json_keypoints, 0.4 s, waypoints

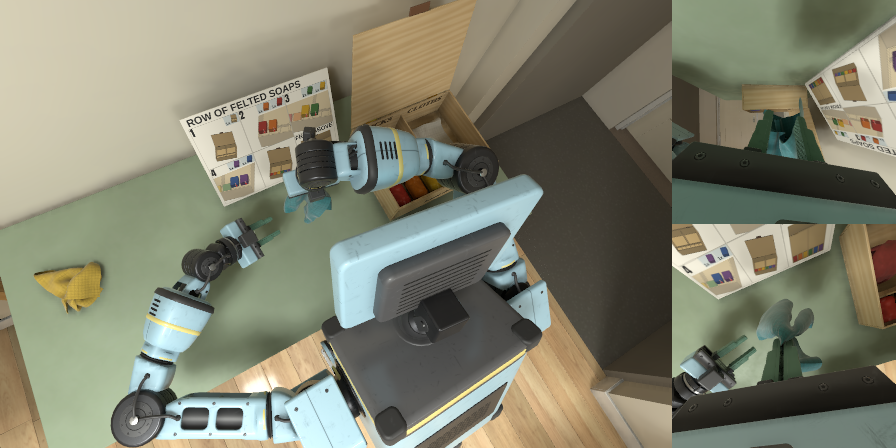R 503 49 1115, 20 -5 -98, -16 -99 2, 2. L 500 159 975, 19 -87 -46, 97 8 24, 30. Base. Camera 225 214 1868, 22 -23 -95, -48 -87 10
{"right": {"points": [479.8, 55.4, 1232.9, 505.0, 60.4, 1115.2, 501.4, 38.3, 1115.6]}, "left": {"points": [476.6, 262.9, 1029.7, 523.9, 161.0, 980.6, 475.2, 156.7, 968.5]}, "base": [0.0, 0.0, 0.000]}

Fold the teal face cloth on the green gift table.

{"right": {"points": [477.0, 64.6, 1234.7, 502.6, 62.4, 1117.1, 495.0, 43.4, 1117.6]}, "left": {"points": [496.5, 242.5, 1009.7, 542.3, 136.1, 969.6, 492.8, 129.0, 963.4]}, "base": [0.0, 0.2, 0.000]}
